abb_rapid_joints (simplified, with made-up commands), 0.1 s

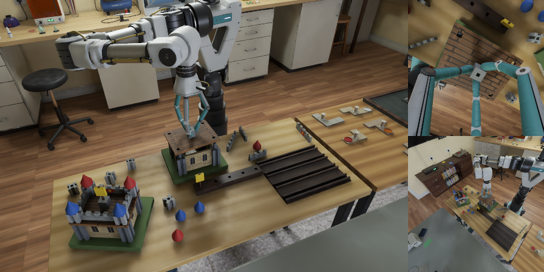R joints 106 79 -92 117 -85 97 -42, 399 -332 159, 1 0 -100, -16 -99 0, 19, tips 0 -12 198, 16 8 199, -15 9 199. Torso joints 275. Base. Camera 1082 -665 720, -69 38 -61, 51 86 -4
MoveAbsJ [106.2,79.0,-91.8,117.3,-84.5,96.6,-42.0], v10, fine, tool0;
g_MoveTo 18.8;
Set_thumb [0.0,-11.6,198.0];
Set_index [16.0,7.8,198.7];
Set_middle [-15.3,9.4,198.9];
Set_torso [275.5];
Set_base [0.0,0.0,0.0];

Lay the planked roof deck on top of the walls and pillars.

MoveAbsJ [106.1,83.4,-90.8,122.3,-83.9,98.0,-40.8], v200, fine, tool0;
g_MoveTo 4.1;
Set_thumb [0.0,-1.6,194.0];
Set_index [-6.9,-1.2,189.6];
Set_middle [6.3,-0.2,190.9];
